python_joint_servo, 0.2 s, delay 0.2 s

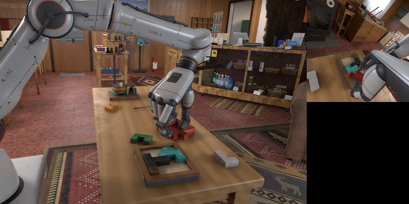R joints -2 30 74 -71 138 98, 568 -69 70, 2 -1 -100, -86 -51 -1, 21, tips 24 37 155, 25 94 156, 9 64 89, -15 61 80, -31 59 73. Torso joints 329. Base. Camera 307 -614 361, 32 90 -31, 95 -32 3
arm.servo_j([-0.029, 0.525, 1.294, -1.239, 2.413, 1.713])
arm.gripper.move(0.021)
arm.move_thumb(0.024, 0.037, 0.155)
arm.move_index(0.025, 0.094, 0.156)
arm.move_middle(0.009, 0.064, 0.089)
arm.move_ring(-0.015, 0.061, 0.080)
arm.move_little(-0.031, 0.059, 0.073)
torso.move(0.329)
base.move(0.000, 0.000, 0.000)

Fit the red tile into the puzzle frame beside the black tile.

arm.servo_j([0.034, 0.469, 1.370, -1.171, 2.501, 1.879])
arm.gripper.move(0.006)
arm.move_thumb(0.026, 0.054, 0.148)
arm.move_index(0.027, 0.079, 0.149)
arm.move_middle(0.009, 0.063, 0.089)
arm.move_ring(-0.015, 0.062, 0.079)
base.move(0.000, 0.000, -0.001)
